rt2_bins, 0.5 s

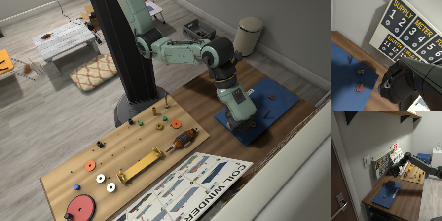R 646 316 104, 2 0 -100, 93 38 1, 13, tips 20 40 148, 30 71 149, 8 73 150, -13 52 67. Base. Camera 902 35 673, -54 9 -84, 23 97 -5

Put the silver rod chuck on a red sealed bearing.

0 125 204 115 129 128 133 254 128 128 128 128 128 128 128 128 128 128 128 128 128 128 128
